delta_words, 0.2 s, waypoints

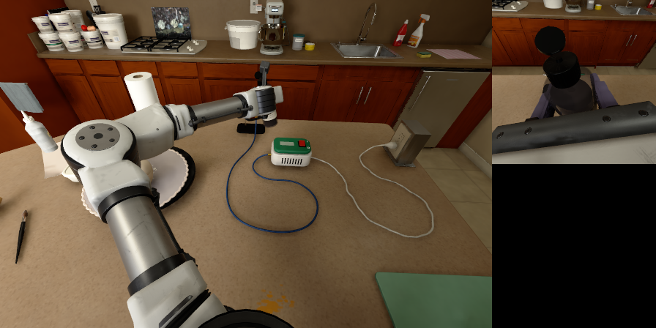R 68 321 713, 12 36 93, 97 -25 -3, 53. Base. Head 0 42. Camera 1477, 0 67 74, 100 0 0

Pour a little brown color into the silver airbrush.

R left 15 up 3 near 14 tipaway 2 cw 2 tipleft 8 close 2 B500500500
